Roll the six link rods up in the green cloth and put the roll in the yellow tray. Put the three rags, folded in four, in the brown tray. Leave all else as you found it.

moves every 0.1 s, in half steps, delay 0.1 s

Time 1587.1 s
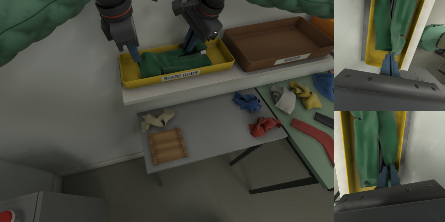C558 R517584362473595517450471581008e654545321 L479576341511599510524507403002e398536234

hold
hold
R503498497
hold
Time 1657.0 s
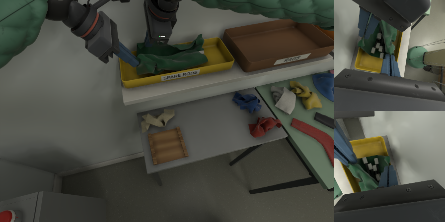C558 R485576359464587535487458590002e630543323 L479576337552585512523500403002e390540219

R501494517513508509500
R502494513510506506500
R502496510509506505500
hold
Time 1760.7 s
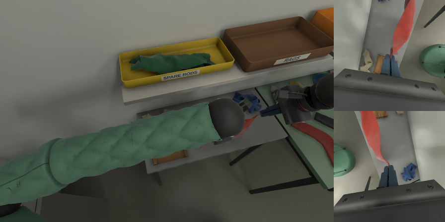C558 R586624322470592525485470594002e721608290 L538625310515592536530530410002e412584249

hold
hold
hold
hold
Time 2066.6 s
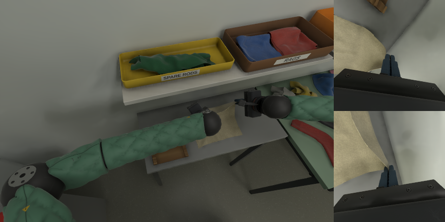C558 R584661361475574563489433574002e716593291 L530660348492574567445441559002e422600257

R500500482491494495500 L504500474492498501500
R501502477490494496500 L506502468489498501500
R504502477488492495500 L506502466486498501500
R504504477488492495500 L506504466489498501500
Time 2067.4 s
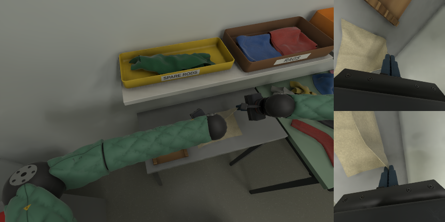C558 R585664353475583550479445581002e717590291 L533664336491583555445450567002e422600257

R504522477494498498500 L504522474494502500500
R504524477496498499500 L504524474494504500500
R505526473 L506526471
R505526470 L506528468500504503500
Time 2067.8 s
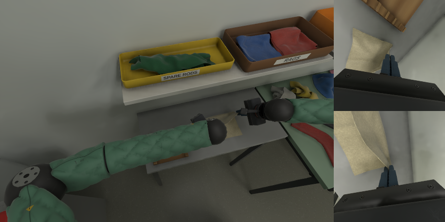C558 R586669349476585547478448583002e717591290 L533668332492585552446453570002e422602257

R505526467e501514496 L505528467
R505526470503500500500e501514496 L504526471503504503500
R503516479e497508500 L501518480
R499506489e495506503 L501506490
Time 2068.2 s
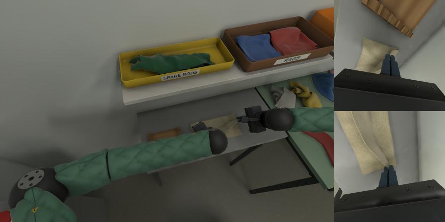C558 R588675343475584548478447582002e719594288 L535675326492584553449451570002e422605255

hold
hold
L500498497
R501502490504500501500 L500500487505502504500
R502508483510500504500 L504504477510502506500
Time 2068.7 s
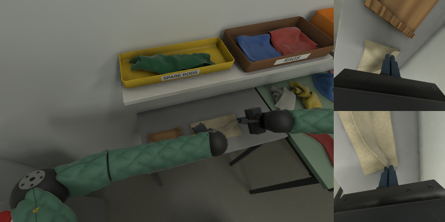C558 R588676343475584548478447582002e719594287 L535675326492584553449451570002e423606255

R504512477515500505500 L505506470513502506500
R504512477516500506500 L505508470515500507500
R504514477517500504500 L504510474516500509500
R504514480519502506500 L504512480518502510500
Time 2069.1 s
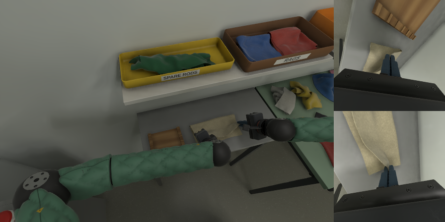C558 R589679339472578556481439576002e722599283 L536677320488578561452441566002e424610254

R502510483519502506500 L500514484518502510500
R500510484519502506500 L500514487518502510500
R500510484519502506500 L500514487518502510500
R502508486518502507500 L501512490516502509500e511522499
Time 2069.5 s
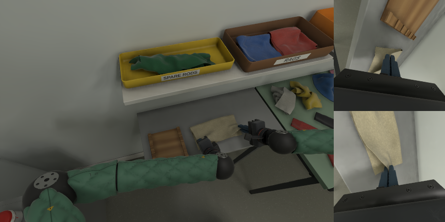C558 R589682335470569566484428568002e724605278 L537680317484569571458431558002e426613255

R502506489515502505500 L502510491513502509500e513520500
R501504490513502503500 L501506493512502508500
L500502494
hold
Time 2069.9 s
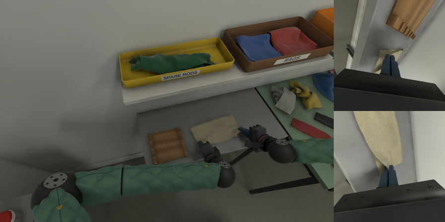C558 R590683333469562573487422561002e725609276 L537683316481561577463423552002e428616254

L498498499
hold
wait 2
R498496499502500501510 L497496500502500501510
R499494502 L496494502
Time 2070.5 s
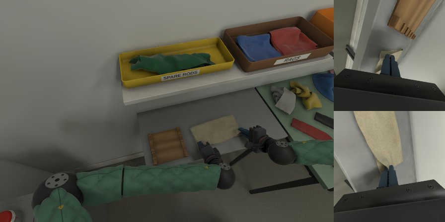C558 R590683334469561573488421561002e725609276 L537683316481561577463423552002e428616254

R499492502500500500500 L496492502500500500500
R499490502500500500509 L497492500500500500503
R500490497 L498492496
R502490491 L501490490
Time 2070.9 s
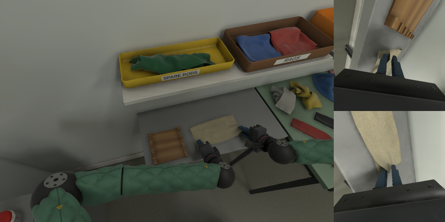C558 R590682334469561573488421561014e725609276 L537682316481561577463423552014e427615255

R505488485 L502488486
R506486481 L504486483
R504484483 L504486483
R505484485500500500506 L502484483498500499504
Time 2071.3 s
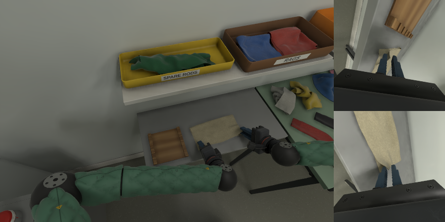C558 R591680331469561573488421561014e727608274 L538679313481561577463423552014e427615255

R501486490498498499500 L499482483498500496500
R498486493497496497503 L496480483498500493504
R497484495495494496500e500480513 L489478482496502486500
R497484492493492496504 L482476481496504480500
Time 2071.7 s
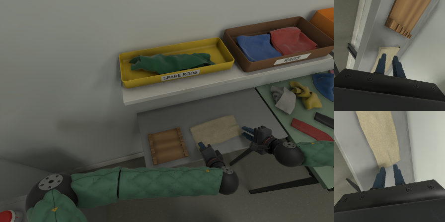C558 R591677330468563571485423562023e728605274 L537676310485564576459426554019e424614252

R497482492490488494500 L477472480493504475500
R497484492488486492504 L476470479491506471504
R497482492485484493500 L473468476489506467500
R495484493485484493503 L470466477489506464500
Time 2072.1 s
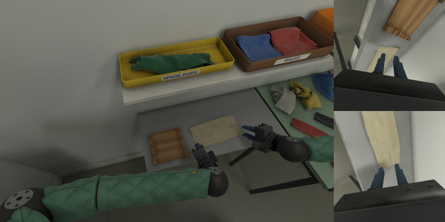C558 R591674328465570562476429566031e729599276 L532670306501570572448439560023e411609240

R495484493485482493500 L470466477490506462500
R495486490485482493504 L469466478490506462503
R495484490485484493500 L469468478489506464500
R497486492485484493503 L470470479489506467500
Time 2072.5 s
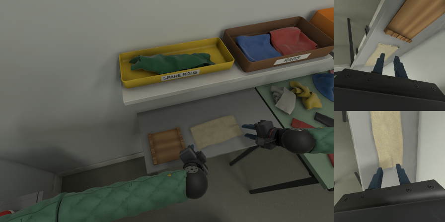C558 R590672327462578550464438570038e729592278 L526664302522572566437459566026e397601223

R497488495488484492500 L473472482491506468500
R498488496488486492504 L478472483491506471504
R498490493491490495500 L482478487493504478500
R500492494493492496500 L486484488496502483500
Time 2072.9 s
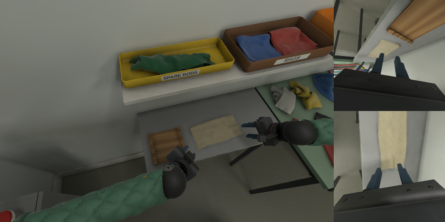C558 R589670326461583540455445570045e729588280 L521659299537570560433475570030e391596213

L494492492498502490500
hold
hold
hold
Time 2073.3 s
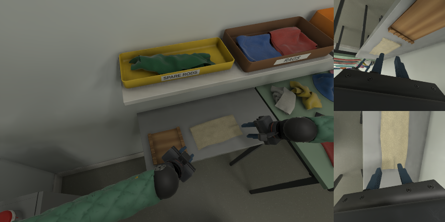C558 R589670326461584537453447571045e729586280 L520658298542569559432481571030e388593208

R500496497
hold
hold
L501498498
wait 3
R493500499500494494500
R487502500499488489500
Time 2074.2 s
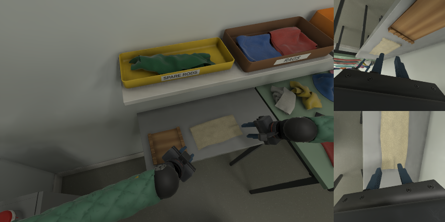C558 R589670326462585537451448570045e728586281 L520658298542569559432480571030e388593208

R480502501500482484500e462484541
R479504500501480480500
R476504500503478479500
R476506500501476477500
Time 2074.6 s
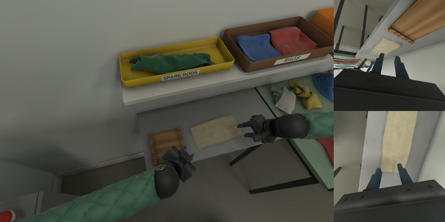C558 R585671326468589532436455562045e720583289 L520658298542569559432481571030e388593208

R474504499500474476500
R473502501501474474500
R475506502501472474500
R473504503501472474500
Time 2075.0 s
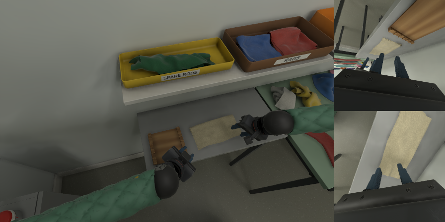C558 R579672327479594528418467547045e709579298 L520658298542569559432481571030e388593208

R473506503503472476500
R472504502501472477500
R475506502500472479500
R476506506500472482500e441486534
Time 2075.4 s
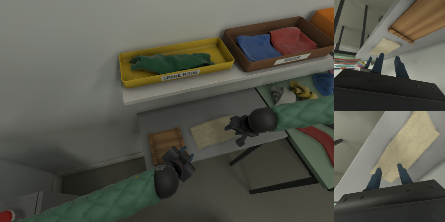C558 R573674328489596525406482529045e697576306 L520658298542569559432481571030e388593208

R478506504500472484500e444482531
R480506504500474487500e452488525
R482506506498474490500
R483508507497472492500
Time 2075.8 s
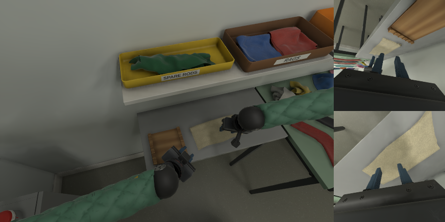C558 R569676329494597523401491510045e688573311 L520658298542569559432481571030e388593208

R483510507494470492500
R482510506494468492500
R482512508492468493500
R483512507491470492500
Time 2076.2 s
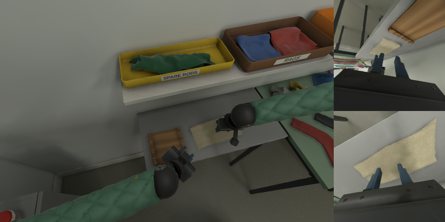C558 R565679331495598517401497488045e682572314 L520658298542569559432481571030e388593208

R486512507491474492500
R489512506492478493500
R493512505493484496500
R495512503494490498500
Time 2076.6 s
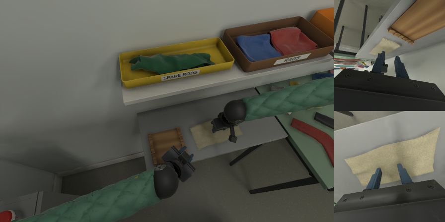C558 R562682333498599510404501472045e677572316 L520658298542569559432481571030e388593208

R497510503494494498500
R499510502
R500512500496500499500
R500512500e482508506
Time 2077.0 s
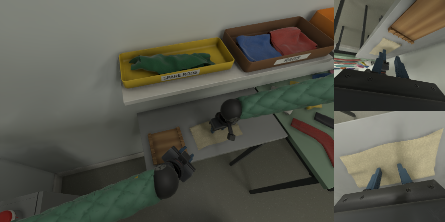C558 R561685333499600507405501469045e674573317 L520658298542569559432481571030e388593208

R500508500497500500500
R500504500
hold
hold
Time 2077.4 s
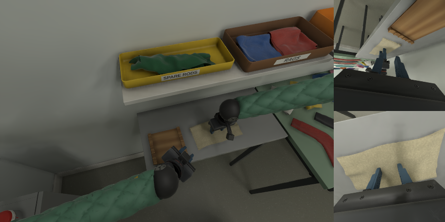C558 R561686334499600505405501469045e673573317 L520658298542569559432480571030e388593208

hold
R501502498500500500492
hold
hold
R503502500
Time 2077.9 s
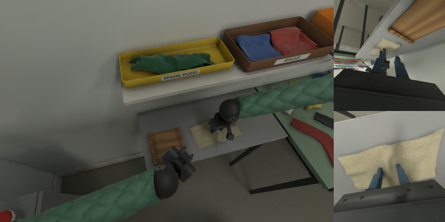C558 R561686334499600505405500469037e673573317 L520658298542569559432481571030e388593208

R503502500500500500497
hold
hold
hold
R503502500501500498493
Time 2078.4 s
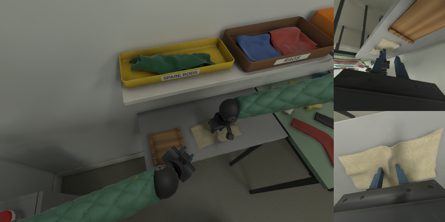C558 R561686334499600505405500469034e673574317 L520658298542569559432481571030e388594208

hold
hold
hold
R503502497502500501496
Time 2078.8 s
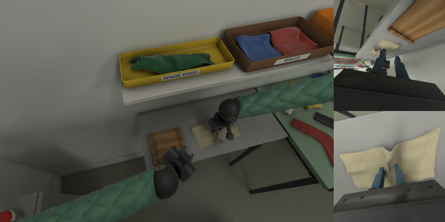C558 R561686334499600505405501469027e673573317 L520658298542569559432481571030e388594208

hold
hold
hold
R503502500500500500494
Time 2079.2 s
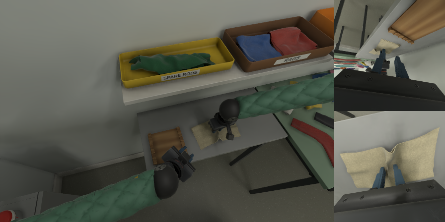C558 R561686334499600505405500469023e673573317 L520658298542569559432481571030e388594208

hold
hold
hold
R503502497500500500495
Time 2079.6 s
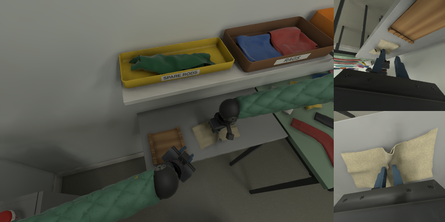C558 R561686334499600505405500469017e673574317 L520658298542569559432481571030e388593208

hold
hold
hold
R504502498500500500496
hold
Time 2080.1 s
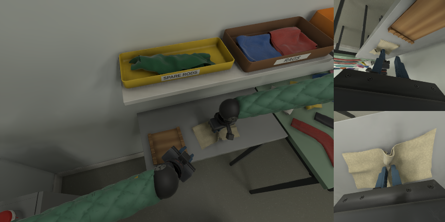C558 R561686334499600505405500469009e673574317 L520658298542569559432481571030e388593208

hold
R501502498
R501502498500500500497
hold
R504502498501500498504
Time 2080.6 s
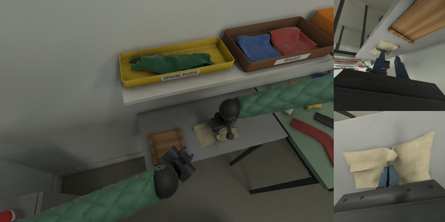C558 R561686334499600505405500469003e673574317 L520658298542569559432481571030e388593208

hold
R501502498502500501495
hold
hold
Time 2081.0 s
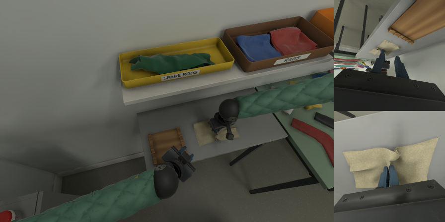C558 R561686334499600505405501469004e673573317 L520658298542569559432481571030e388593208

hold
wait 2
R503494497
R504484495503500500500
R502474494504500501500
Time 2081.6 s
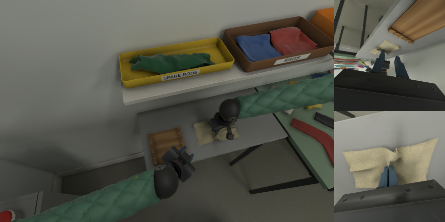C558 R561686334499600506405501469002e674573317 L520658298542569559432481571030e388594208

R502468494504500501500 L503496497
R502466494504500501500
R502468494
R502474494503500500500
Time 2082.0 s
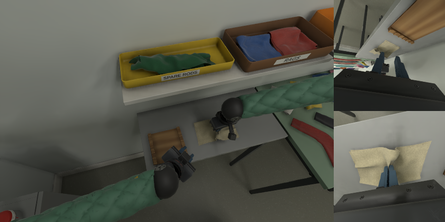C558 R561680333498600509405501469002e675570317 L520658298542569559432481571030e388593208

R504480495503500500500
R503488497503500500500
hold
hold
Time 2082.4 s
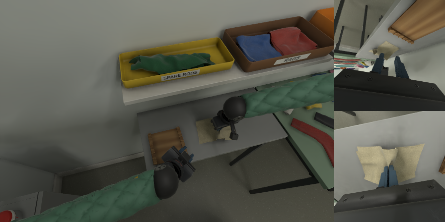C558 R561677332498599510405502469002e676568317 L520658298542569559432481571030e388593208

hold
hold
hold
R506498500
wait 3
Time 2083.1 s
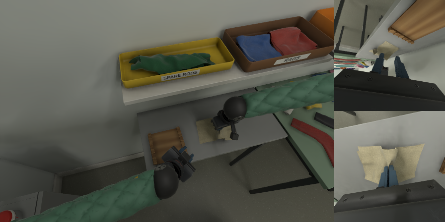C558 R562677332498599511405502469002e677568316 L520658298542569559432481571030e388593208

R501504498
R502510501497500500500
R500516503
R502518504497500500500
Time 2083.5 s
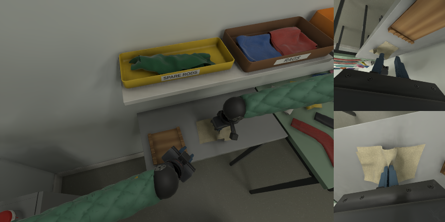C558 R561679333499600509405501469002e676570317 L520658298542569559432481571030e388593208

R502520501497500500500e486516504
R502520501496500499500e482512506
R502516501496500499500
R502510501497500500516
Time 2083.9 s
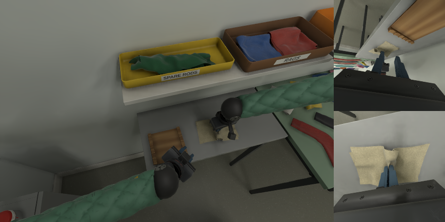C558 R561683334499600506405501469002e674572317 L520658298542569559432481571030e388594208

R500506500497500500500
R501502498497500500533
R501500498497500500500
R503500500
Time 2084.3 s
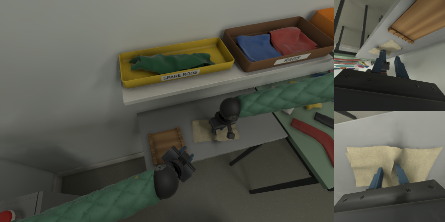C558 R561685334499600504405501470035e674572317 L520658298542569559432481571030e388594208

hold
R501498498
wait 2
R500494500502510501509
R496492502506520502517
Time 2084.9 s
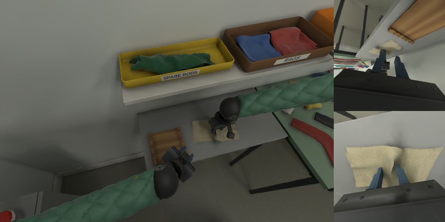C558 R561685334499600504405500470035e674573317 L520658298542569559432481571030e388594208

R496492502507526504500
R497494500506524502500
R500498500503518503500
R500502500502510501500
